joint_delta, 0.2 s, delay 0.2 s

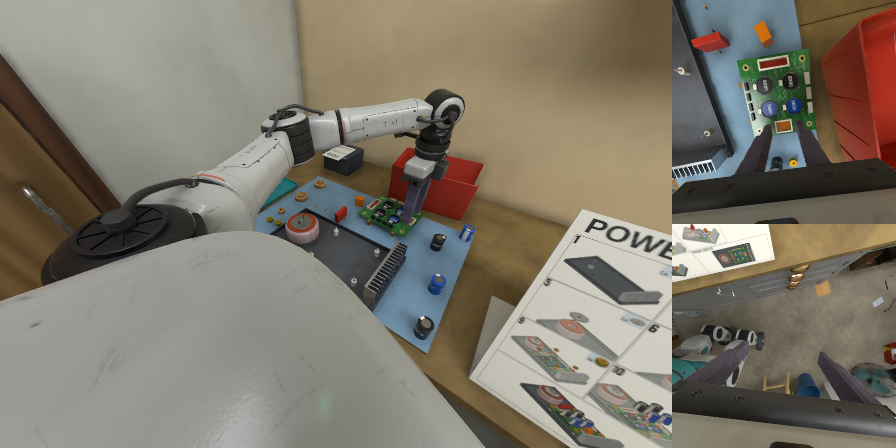R joints 30 117 -7 120 123 -99 24, 275 -416 216, 0 0 -100, 0 -100 0, 128. L joints 86 50 -79 76 -94 98 -48, 541 358 56, 0 0 -100, 96 29 0, 45. Torso joints 365. Base. Head 58 42. Camera 115 70 440, 40 63 -67, 84 -54 0

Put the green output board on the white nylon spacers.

L487502498502495486505500 B500500500 E499500
